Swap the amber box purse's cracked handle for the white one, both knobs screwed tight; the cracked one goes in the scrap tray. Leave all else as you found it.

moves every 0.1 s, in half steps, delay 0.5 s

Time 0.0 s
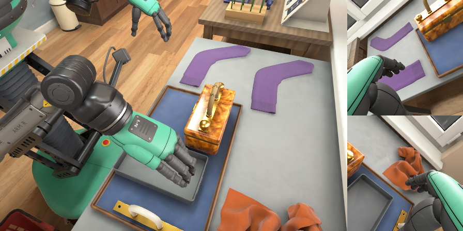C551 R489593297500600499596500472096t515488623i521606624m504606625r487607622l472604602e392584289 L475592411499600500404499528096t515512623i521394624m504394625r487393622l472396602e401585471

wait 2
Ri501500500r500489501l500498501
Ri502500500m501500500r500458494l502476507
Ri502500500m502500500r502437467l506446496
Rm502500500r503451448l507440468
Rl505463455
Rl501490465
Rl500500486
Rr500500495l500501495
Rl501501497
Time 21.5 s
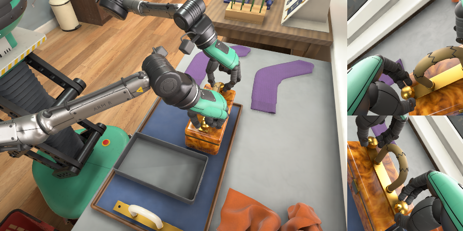C551 R515605328500600500600500503024t515528624i524567625m506567625r491540559l479540554e414564290 L529607364499600501417499556025t515473624i524434625m507433625r490460559l478461554e449571435

R498498500496554501500t500505500i500496500m500495500 L498498500498534500500i500503500m500504500
Ri500496500m500495500 L498498500500512500500t500496500i500503500m500504500l500500502
R500498498498502500500t500503500i500496500m500495500 L500500500500498500500t500501500i500503500m500504500
R500498498500496500500t500502499i500499500m500499499 L500498500500494500500t500501500i500501500m500501500
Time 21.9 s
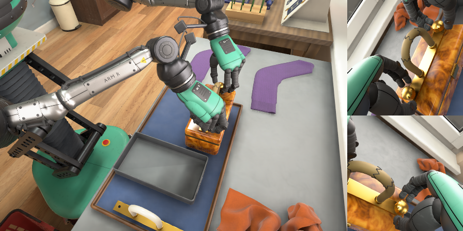C551 R516606328500600502572501431029t515525624i524569625m506569626r490540564l478540557e420564303 L530607364500600500467500594029t515475624i524432625m506431625r490460563l479461557e454564433

R500498500500494500500t500508498i499497499m500497498r499500498l501500498 L500500500500494500500t500495499m500501499r500500499l500500499
R498500500500472500500t501514496i499495498m500495497r500500497 L500500500500482500500t501485497i499504499m500504498r500500497l500500497
R500498500500436498500i499494498r500500497l501500497e476514437 L500500500500462500500t502479494i499508498m499508497l501500497
R498498498500404500500t501513496i499493498m500493498r500500497 L498500500500438500500t502482494r500500497
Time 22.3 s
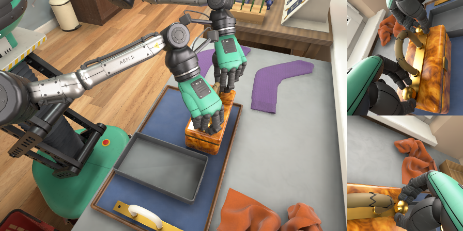C551 R515605328500600500562500421021t515529624i524565625m506565626r491540566l478539559e423562310 L529607364500600500476500597023t515473624i524435625m506436625r491460566l479461560e455562431

R498498500500388500500t501513496r500500497l501500498 L498498498500416500500t503482494i499507498m499509497r500500497l501499497
R498498500502384500500t501515495i499492498m500492497r500500497l500500498 L498498498500398500500
R500498500502388500500t501517494i499490497m500491496r500500497l500500498 L500498498500386500500t503482494i498508497m500510496r499500497l500500498
R500498500502400498500t501518494l500500498 L500500498500382500500r499500497l500500498
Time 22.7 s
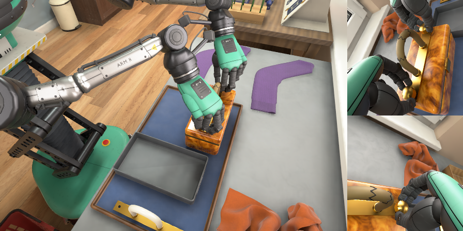C551 R515605328500600500582500442018t516532624i523564625m506564625r490540563l479539557e421564304 L530607364500600500458500591017t514470624i524438625m506437624r491460563l479461557e454564433

R500498500502416498500r500501497l500501498 L500498498500382500500e497510442
R500498500502440500500t501509498i499495499m500495499r500500499l500500499 L498498498500406498500t502490497i500504499m500505498r500500499
R500498502502468500500t501500500i500501500m500500501r500500501l500500501 L498498498502446498500t501500500i501500500m499500500r500500502l500500501
R500498502502502500500t500499500m500501500 L500498500502504500500t500501500i500499500m500499500
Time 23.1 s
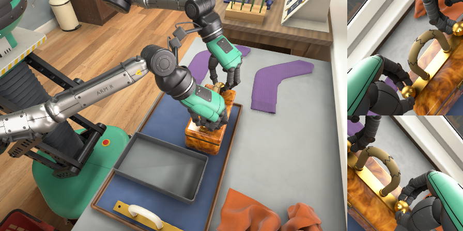C551 R515605328499600499599501516017t516532624i523564625m506564625r490540559l479539554e415564291 L529607364499600500410499543017t514469624i523438624m506437624r490460560l479460554e450570436

R498498502502538500500t500499500i500502500m500502500 L500500500502562502500t500501500i500498500m500499500
R498500502500568500500t500499499i500503500m500503499 L500500502500602502500t500502500i500498500m500498500
R498500502498590500500t500498499i500503500m500503499e500510510 L498498502500618500500t500502500i500497500m500498500
R500500502498606500500t500495500i500504500m500505500r500500502l500500502 L500496502500618498500t500506500i500495500m500494500r500500502l501500502
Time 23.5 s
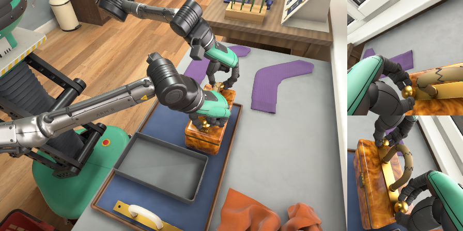C551 R515605328500600500587500549019t516530624i523565625m506564625r491540559l479540553e416561289 L529607364500600500400500492019t514470624i524437625m505436625r490460560l479460554e449571427

R502498500500616500500t500495501l500500503 L502498502498614498500m501495500l501501504
R502500500500618500500t500498501i500500501m500500501r500500502l500500503 L502498500498602500500t501501501i500499501m501499501r500500502
R502500498498618500500r500500502 L500496500498584500500r500500502l500500502
R500498500496594501500t500505500i500496500m500495500r499500505l501499503 L500496498498560500500t501495500i500503500m500505500r500499503l500500502
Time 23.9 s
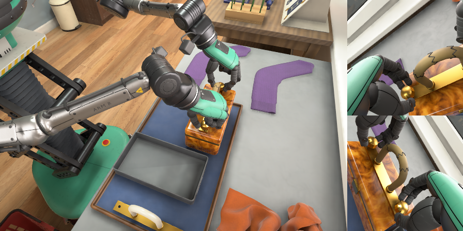C551 R515605329499600500599501512024t516529623i524567625m506567624r491540559l479540554e414563290 L529607364499600501412499547023t514472624i524435625m505434625r490460560l478460554e450570435

R498496500496554501500t500505500i500494500m500495500 L500498500498532500500t500494500i500505500m500506500r500499503
R498496498498520500500t499505500i500494500m500495500 L498500500498514500500t500494500i500505500m500506500
Rt500502500i500498500m500499500 L498498500500504500500t500499500i500502500m500501500
Rt500508497i499496498m500496498r500501498l500501498 Lt500495498m500501498r500500499
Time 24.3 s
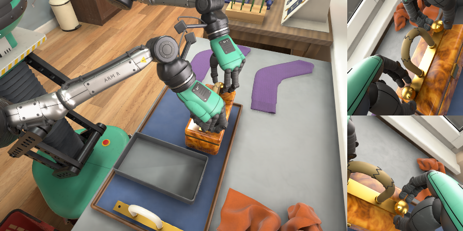C551 R516606328500600502578501438030t515525624i524569626m506569625r491540562l478540557e420564303 L529607364500600501462499593030t515476625i524431625m506431626r490461563l479461558e454564434

Rt501515495i499493497m500493497r500500497l501500497 Lt501487496i499503498m500505497r500500497l500500498
Rt502517494i499492497m500492496l501500497 Lt502479493i499507497m500508496l501500497
Rt502517495i499491498m499491497r500500497l501500497 Li499507498m499509497r500500497
Rr500500497 Lt502484495i499506499m499508497r500500497l501499497
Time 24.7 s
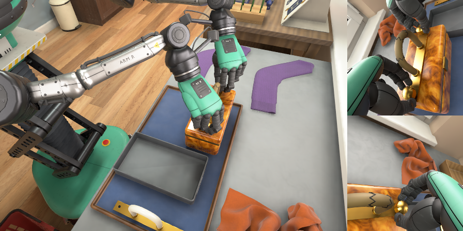C551 R515605328500600501561501421021t515529625i524565626m506565626r490540566l479539560e423562310 L529607364500600500477500597021t515473625i524436625m506436626r490460566l479461559e455561431

R500498500500476498500r500500497l500500498e493502471 L500498498500484500500t501488497i499504499m500507498r500500497
R500498500500434500500r500500497l500500498 L500498498500458500500r500500497l500500498
R498498500500398500500 L498498500500430500500r500500497l500500498
R498500500500382500500t500514495i499493497m501493497r500501497l500501498 L498500500500410500500l500500498
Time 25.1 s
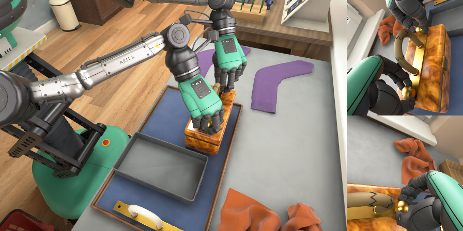C551 R515605328500600500561501421018t515531624i524563625m506564625r490540563l479539556e423562310 L529607364500600500477500597017t515469624i523438624m506437624r490460563l479461557e455561431

R498498500502382500500t500516495i498491497m501492497 L498500500500396500500t502485496i499505499m499508497r500499498l500499498
R498498500502386500500t500518494l500501498 L498500500500386500500t502483495i499506499m499509497
R500498500502400498500r500501499l500501499 L500500500500382500500t502481494i499507498m499510496r499499499l500499499
R500498500502416498500l500501499 L500500500500382500500r499499499l500499499
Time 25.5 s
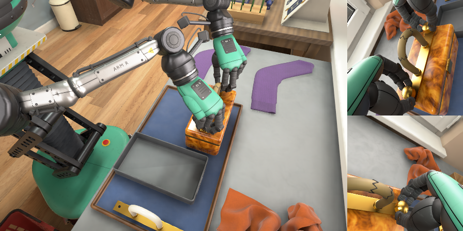C551 R515605328499600499591500458017t516532624i524563625m505563625r490540559l479539553e419564300 L529607364500600500447500585018t515470624i523438624m507437625r490460559l479460554e453565435

R500498500502442500500t500509497i499495498m500496498 L500500500500406500500t501491497i500504499m500505498r500500499
R500498500502468500500t500499500i501500500m500499500r500499500l500499501 L500500500502446500500t500501500i500499500m501500500r501500500l500501500
R500498502502502500500i500501500m500501500e501496494 L498500500502504500500t500501500m500499500l500501501
R500498502500538500500t500499500i500502500m500502500 L498500500502564500500t500501500i500498500m500498500r500500501e504494548
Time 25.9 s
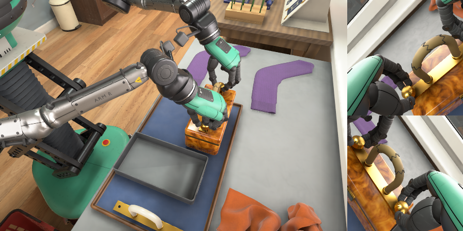C551 R515605328499600499597501524017t516532624i523563625m506563625r490541557l478541552e415563289 L529607364499600500406500533017t515469624i523437625m506437625r490459557l479459552e450570435

R498500502500568500500t500499500i499503500m500503500 L498500502502604500500t500501500i500497500m500498500
R498500502500590500500t500498500i500503500m500503500 L500498502502618500500t500503500i500497500m500498500
R500500502500604500500t500495500i500505500m500505500r500500502l501500502 L500498502500618500500t500507500i500495500m500495500r500500502l501500502
R502498500500614500500t499495500r500501505l501499504 L500498500498614500500t500506500i500495500r500500504l500500502
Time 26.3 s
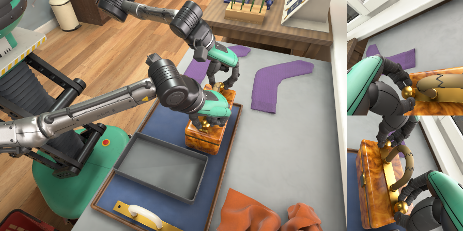C551 R515605328500600500588500547020t517529624i524564625m506564625r490540557l478540552e416561289 L530607364500600500400500495020t514471624i523437625m506435625r491459557l478460552e449571427

R502500500498618500500t499499500i500501500m500501500r500500504l501499503 L502496500498602500500t500501500i500499500m500499500r500501503l501501505
R500500500498618500500i500499500m500499500 L502498500498586500500
R498498502498594500500t499504500i500496500m500495500r500500505l500500504 L500496500498560500500t501495500i500503500m500505500r499501505l501501505
R498498500498554500500t500504500i500496500 L498498500498532500500t500495500i500503500l500500503
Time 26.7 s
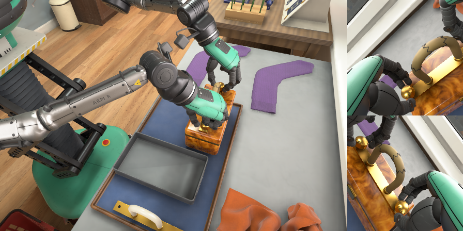C551 R515605328500600501599500483029t516526624i524569625m506569625r490540558l478540553e415563291 L529607364500600501429499571030t515476624i523432625m506431625r491459559l478460553e451568438

Rt500504500i500496500m500495500 Li500503500m500505500
R498498498498502500500t500503500i500496500m500496500 L500500498500500500500t500496500i500503500m500504500
R498498500498496500500i500499500m500499500 L500500498500496500500t500501500i500503500
R500500500498494500500t501510498i499496499m500496498r500500498l500500498 L500500500500494500500t500497499i500499500
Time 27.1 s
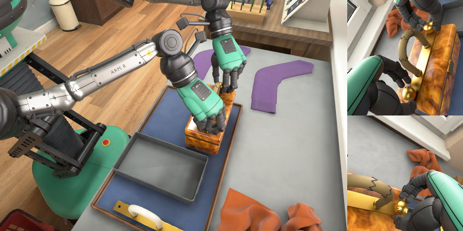C551 R516605329500600501568501427028t515526624i523568625m506568625r490540563l479539557e422562307 L530607364500600500471500596028t515475624i523432625m506432625r490460562l479461558e455562433

R500500500500472500500t501517494i499492497m500492496r500500497l501500497e491504469 L500500500500482500500t501488497i500503499m500504498r500499498l500500498
R500500500500436500500t502519493i499491497m500491496 L500498500500462500500t502480494i499506498m500508496r500500497l501500497
R500498498500404500500t502519493i499489497m500490496r500500497l501501497 L498498500500438500500t501486496i499505499m500506497
R498498500502386500500t501518494r500500497 L498498498500414500500t502485496i499504499m500508497r500500497l501499497
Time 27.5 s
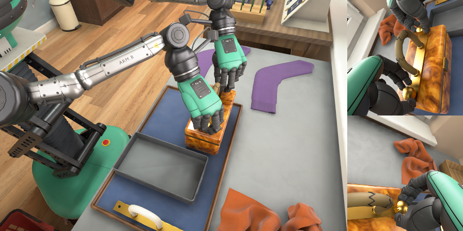C551 R515605328500600500563500422020t515529624i524565625m506564625r490540566l479539559e423562309 L529607364500600500475500597022t515474625i523436625m506437625r490460566l479461560e456561432

R498498500502384500500l500500498e470496426 L498498498500396500500t502484495i499505498m499509496r500500497
R498498500502388500500i498490497r500500497l500500498 L500498498498386500500t503482494i499506498m499510496l500500498
R500498500502402500500 L500498498498382498500r500499497l500500498
R500498500502418500500t502519494r500501497l500501498 L500498500500382498500t503481494i500507498m500511496l500500498
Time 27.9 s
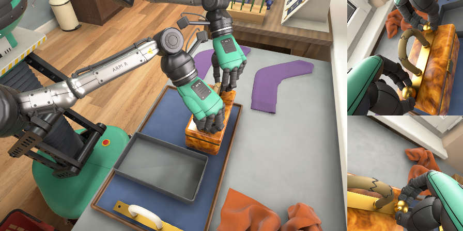C551 R515605328499600499587500450017t516532623i524564625m507563625r490540563l479539556e419564300 L529607364500600500453500588018t514470624i523437624m506437625r490460563l479461557e453564436

R500498500502442498500t501510498i499495499m499495499r500500499l500500499 L500498500502406500500t502491498i500504499m500506498r500500499l500500499
R500498500502466498500t500501500i501500500m500501500r500500502l500500501 L500498498502446500500t500501500i499500500m500501500r500501502l500500501
R500498500500502500500t500499500i500501500r500500502 L500498500502504500500t500501500i499499500m500499500
R500500500500538500500i500502500m501502500 L498500500502564500500t500501500i500498500m500498500
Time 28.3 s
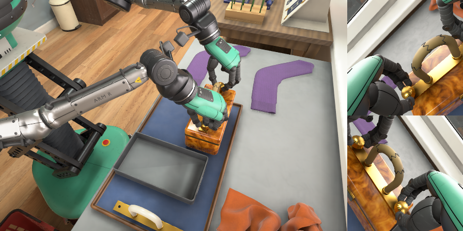C551 R515605328499600499595501530017t515531624i523563625m507563625r491540559l479540553e415562289 L529607364500600499403500523017t514469623i523437624m506437625r490459559l479460554e450569436

R498500502500568500500t500499500i500502500m500502500 L498500502502604500500t500502500i500498500
R498500502500590500500t500498500i500503500m500503500 L500498502500618500500t500503500i500497500m500498500
R500500502500604500500t500494500i500505500m500505500r500500502l500500502 L500498502500618500500t500505500i500495501m500495500r500500502l501500502
R502500502500614500500m500505500r500499503l500499504e525504555 L502498502498614500500t501504500r500499503l501501503
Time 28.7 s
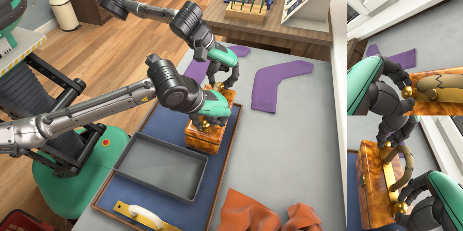C551 R515605328500600500590500544021t515529624i524564625m507565625r491540560l479540554e416561289 L530607364500600500400500500020t514471624i523436624m506435625r490460560l478460555e450570428

R500500502500618500500t500499500i500501500m499500500 L502498500498602500500t501500500i501499500m500499500r500499503
R500498500498618500500r499500502 L502496500498584500500i501501500r500500502l500500502
R500498500498594500500t500505500i500495500m500496500r499501504l500500502 L498496498498560500500t500496500i501504500m501505500r500500503l500500502
R500496500496554501500t500505500i500495500m500496500 L500496500498534500500t500496500m501505500r500500502
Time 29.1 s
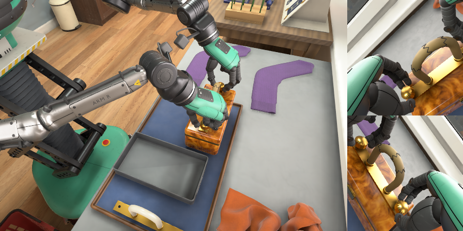C551 R515605328500600501599500483029t515525624i524569625m507569625r491540561l479540555e415564291 L529607364500600501429499571029t514475624i523432625m506431625r490460562l479460556e451568438

Ri500495500m500496500r500500502 Li500504500m500505500
R498498498498502500500t501500500i500499500m500501500 L500500498500500500500t501500500i499500500m500501500
R498500500500496500500t501506498i499498499m500498499r500500499 L498500498500494500500t501493499i499502500m500502499r500500499l500500499
R498500500500494500500t501514496i499494498m500495498r500500497l501500498 L498500500500492500500t501485496i499505498m500505497r500500497l501500497
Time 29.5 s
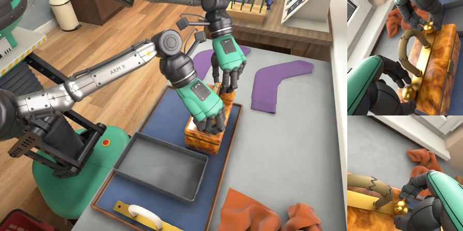C551 R516605328500600501564501423025t515527624i524567625m506567625r490540565l478539559e422562306 L529607364500600500474500597025t515474624i524433625m506433625r490460565l479461559e455562433

R500498500500472500500i499493498m500494498 L498500500500482500500t502480493i499508497m499508496
R500498500500436500500r500500497l501501497e476510437 L500498498500464500500t502482494r500500497l501499497
R500498498500404500500t501512497i499493498m500494498r500500497 L500498498500438500500t502481494i499508498m500509497r500500497
R498498500500386500500t501513496i499492498m500493498r500500497l501500498 L500498498500414500500t502482495m500509497l500500498
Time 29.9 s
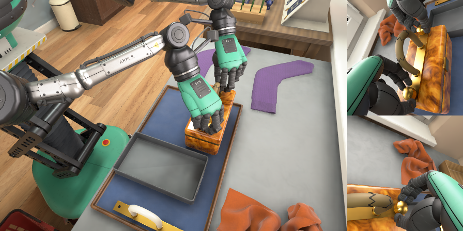C551 R515605328500600500562500422021t516529624i524565625m506566625r490540566l478539559e423561309 L529607364500600500475500597022t515473624i523435625m506436625r490460566l479461559e456561432

R498498500502384500500t501515495m500493497r500500497l500500498 L498498500500398500500r500500497l500500498
R500498500502390500500t501517494i498490497m500492497l500500498 L498498500500390500500l500500498
R500498500502402500500t501518494m500491497r500501497l500500498 L500500500500386500500t503482494r500499497l500499498
R500498500502418500500l500501498 L500500498500384498500
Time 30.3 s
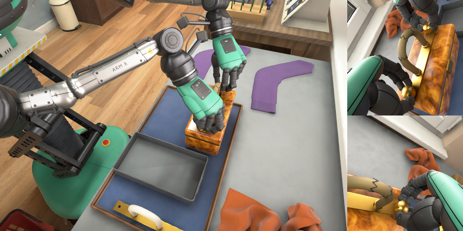C551 R515605328500600500587500450018t516531624i524564625m506564624r490540562l479540556e419563299 L529607364500600500453500588017t515470623i523438624m506437624r490460562l479460556e454564436

R500498500502440498500t500510497i499495498m500495498r500500499l500500499 L500498498500402498500t501490497i499504499m500505498r500500499l500500499e503504441
R500498500502466498500t500501500i500499500m500500499r500499501l500500501 L500498500502442500500t500499500i500501500m500501500r500501501l500501501
R500498502500498500500t500499500i500501500m500501500 L500498500502498500500t500501500i500499500m500499500
R500498502500534502500t500499500i500502500m500502500r500500501 L500500500502558500500t501501500i500498500m500499500r500500501
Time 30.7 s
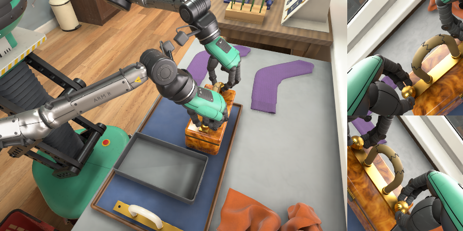C551 R515605328499600499597501523017t516532624i524563625m506564624r490540559l479540554e415562289 L529607364499600500406499535017t514469624i523438625m506437625r490460559l479460553e450569436

R498500502500566500500t500499499i500502500m500502500e493506497 L498500502502600500500t501501500i500498500m500498500
R498500502500588500500t500499499i500503500m500503500 L498500502500618500500t500502500i500497500m500498500
R500500502500602500500t500495500i500505500m500505500r500500502l500500502 L500498502500618500500t500506500i500494500m500494500r500500502l500500502
R500500502500612500500t500494501r500500504l501499504 L502498502498614500500r500501503l501501502
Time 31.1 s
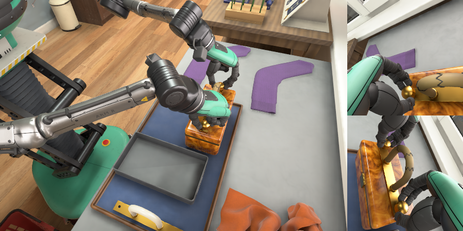C551 R515605328500600500588500547020t516529624i524564625m506565624r490540559l478540553e416561289 L529607364500600500400500494020t514471624i523437625m506436625r490460559l478460553e451569429

R502500500498618500500t500498501i500501501m500500501r500500504 L502498502498602500500t500501500i500499500m500499500r500500502l501501503
R502500500498618500500r500501503l501499503e543486590 L502496500498586500500r500500502
R500498500498598500500t500505500i500496500m500497500r500500503l500500502 L500496500498564500500t501495500i500503500m500504500r499499505l500500504
R498496500496558501500t499505500i500493500m500495500l500500502 L500498500498536500500i500503500m500504500
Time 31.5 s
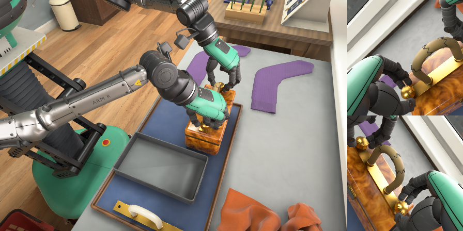C551 R515605329499600501600501495026t516527623i524568625m506568624r490540560l478540554e415563291 L529607364500600501422499562026t514474624i523433625m506432625r491460559l478460554e451566439

R498498498498522500500t499505500m500495500 L498500500500514500500t500496500i500503500m500504500
Ri500496500m500495500 Lt500501500i500503500m500504500
Rt500504499i500497499m500499499 Li500503500m500503500
R498500500t501512496i499494497m500496497r500500498l500500498 Lt500498500i500499501m501500500
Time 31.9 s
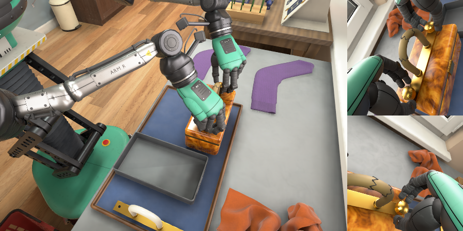C551 R516605328500600501564501423026t516527624i524567626m506568625r490540565l479539559e422561306 L530607364500600500474500596026t515474624i523433625m506432625r490460565l479461559e456561434

Rt502519493i498490496m500493496r500500497 Lt501489498i500502500m500503499r500500498l500500498
R498500500500496500500t502519494m500492497l501500497 L500498500500498500500r500500497l501500497
R500498500500460500500t502518494i498489497r500500497 L500498500500476500500i500503499
R500498500500416500500r500500497l501501497 L500498498500448500500t500490498i500504499m500506498r500500497l501499497
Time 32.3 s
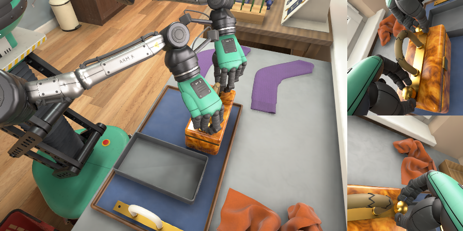C551 R516605328501600500561500421019t515529624i524564626m506564625r490540566l479539560e423560309 L529607364500600500477500597023t515474624i523436625m506436625r490460566l479461560e456560432

R498498500500388500500r500500497e460512405 L498498498500420500500t501487497i499504499m500507498r500500497
R498498500500380500500r500500497l500500498 L498498498500402500500t502486496i499505498m500508497l500500498
R498498500500386500500r500500497l500500498 L500498498498392498500t504484495i499506498m500509496r500500497l500500498
R500498500502394500500 L500498498498388498500t504481494i499507498m499510496l500500498
